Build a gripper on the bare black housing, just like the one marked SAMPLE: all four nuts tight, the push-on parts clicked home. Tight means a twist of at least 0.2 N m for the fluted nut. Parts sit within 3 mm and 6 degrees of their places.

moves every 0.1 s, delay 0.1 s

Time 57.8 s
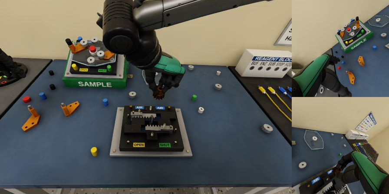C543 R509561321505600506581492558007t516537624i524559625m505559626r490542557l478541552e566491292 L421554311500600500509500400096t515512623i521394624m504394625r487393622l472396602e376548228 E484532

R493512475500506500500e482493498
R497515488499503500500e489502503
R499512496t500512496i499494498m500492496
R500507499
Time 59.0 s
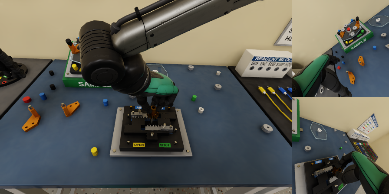C543 R505567310509600501574492567007t516537624i524558625m505559625r490542556l478541551e560488291 L421554311500600500509500400096t515512623i521394624m504394625r487393622l472396602e376548228 E484532

R500502499
R500506500
R500509500t499512496
R500507500
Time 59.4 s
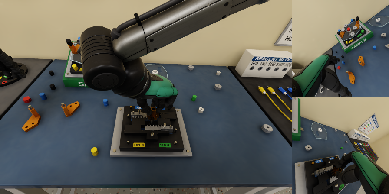C543 R505569310509600502574492567007t516537624i524558625m505559625r490542556l478541551e560488292 L421554311500600500509500400096t515512623i521394624m504394625r487393622l472396602e376548228 E484532

hold
hold
hold
R500505499
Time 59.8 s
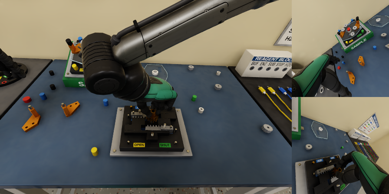C543 R505570310509600501574492567007t515536624i524558625m505559625r490542556l478541551e559489293 L421554311500600500509500400096t515512623i521394624m504394625r487393622l472396602e376548228 E484532

R500510500
R500511500
R501508500
R501505499
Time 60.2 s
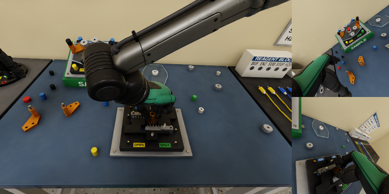C543 R505574310509600501574492567007t515536624i524558625m505559625r490542556l478541551e558490294 L421554311500600500509500400096t515512623i521394624m504394625r487393622l472396602e376548228 E484532

R501503500
R500502500500503500500
R500502500500507500500
R500501500500509500500e493500500
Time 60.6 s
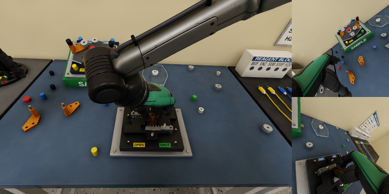C543 R505575310509600501575492565007t515536624i524558625m505559625r490542556l478541551e557491294 L421554311500600500509500400096t515512623i521394624m504394625r487393622l472396602e376548229 E484532

R501501499500509500500
R501501499500509500500
R501501500500509500500
R501501500500509500500
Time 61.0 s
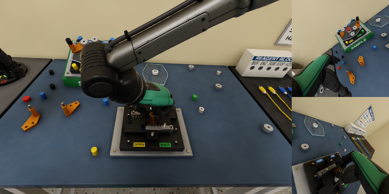C543 R505575310509600501583492555007t514536624i524558625m505559625r490542556l478541551e555491294 L421553311500600500509500400096t515512623i521394624m504394625r487393622l472396602e376548228 E484532

R501501499500509500500
R500501499499509500500
R500502500499509500500
hold
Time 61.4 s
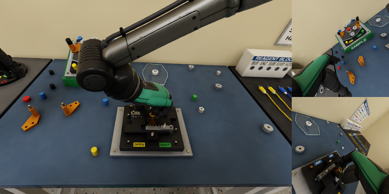C543 R505575310509600499589492544006t513537624i524558624m505559625r490542556l478541551e554491295 L421553311500600500509500400096t515512623i521394624m504394625r487393622l472396602e376548228 E484532

R501503499
Rt503513496
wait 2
R501501499
R501500499500500500500
R501500499500497500500
R501500500500494500500t504513496i498495499
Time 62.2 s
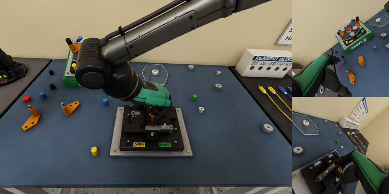C543 R505575310509600499591492541006t513536624i524558624m505559625r490542556l478541551e553492295 L421553311500600500509500400096t515512623i521394624m504394625r487393622l472396602e376548229 E484532

R501501499500492500500
R500501498500492500500
R500501499500491500500
R500501500500491500500
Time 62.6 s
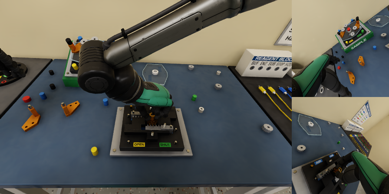C543 R505575310509600500586492550007t515536624i524559625m505558625r490542556l478541551e554491295 L421553311500600500509500400096t515512623i521394624m504394625r487393622l472396602e376548229 E484532

R501501499500491500500
R501501499500492500500
R501501500500492500500e502496497
R500501500500491500500t500513496i498493497
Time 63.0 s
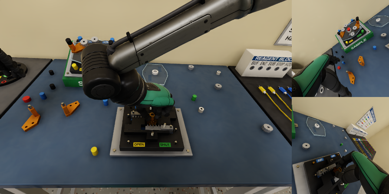C543 R505575310509600501579492560007t516536624i524559625m505558625r490542556l478541551e556491294 L421553311500600500509500400096t515512623i521394624m504394625r487393622l472396602e376548229 E484532

R500501500500491500500
R500501499500491500500
R500501500500492500500
R500501500500492500500
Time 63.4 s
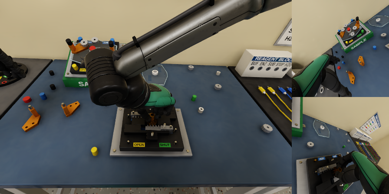C543 R505575310509600502572492569007t516536624i523559625m505558625r490542556l478541551e558490294 L421554311500600500509500400096t515512623i521394624m504394625r487393622l472396602e376548229 E484532

R500502500
R500503500
hold
Rt498512496m501494498
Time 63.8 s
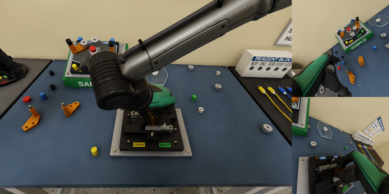C543 R505575310509600503567492574007t517536624i523559625m505558625r490542556l478541551e559490294 L421554311500600500509500400096t515512623i521394624m504394625r487393622l472396602e376548229 E484532

hold
hold
R500501500
R500500500
R500500501499502500500
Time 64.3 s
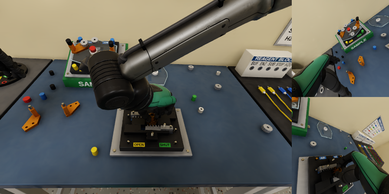C543 R505575310509600503567492574007t516536624i523559625m506558625r490542556l478541551e559490293 L421554311500600500509500400096t515512623i521394624m504394625r487393622l472396602e376548229 E484532

R500501501500506500500
R500501500500508500500
R500501499500508500500
R500501500500508500500
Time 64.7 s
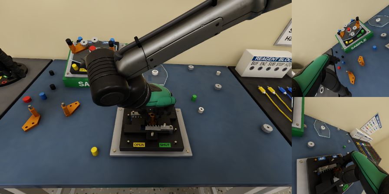C543 R505575310509600502572492569007t516536624i523559625m506558625r490542556l478541551e558490294 L421554311500600500509500400096t515512623i521394624m504394625r487393622l472396602e376548229 E484532

R500501501500508500500
R500501500500508500500
R500501499500508500500
R500501500500508500500
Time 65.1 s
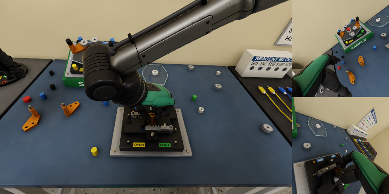C543 R505575310509600501579492560007t515536624i523559625m507558625r490542556l478541551e556491294 L421554311500600500509500400096t515512623i521394624m504394625r487393622l472396602e376548229 E484532

R500501501499508500500
R500501499500508500500
R500501498500508500500
R500501499500508500500
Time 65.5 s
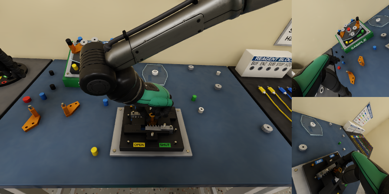C543 R505575310509600500586492551007t514536624i523559625m507559626r490542556l478541551e555492295 L421554311500600500509500400096t515512623i521394624m504394625r487393622l472396602e376548229 E484532

R501501501499508500500
R501501499500508500500
R500501498500508500500
R500502498e495500500
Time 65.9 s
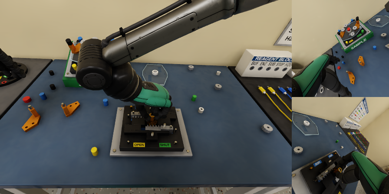C543 R505575310509600499591492541007t513536624i523558625m507559626r490542556l478541551e554493296 L421554311500600500509500400096t515512623i521394624m504394625r487393622l472396602e376548229 E484532

R501503499t503513495i499495498m499492496e498500500
R501503499500501500500e498500500
hold
hold
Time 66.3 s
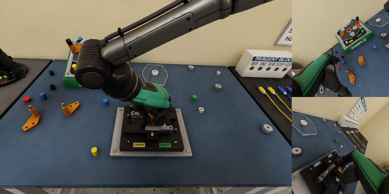C543 R505576310509600499592492538007t513536624i523558624m506559625r490542556l478541551e553492296 L421554311500600500509500400096t515512623i521394624m504394625r487393622l472396602e376548229 E484532

hold
R501500499
R501499499
R500500500500497500500t504512497
R500500500500494500500
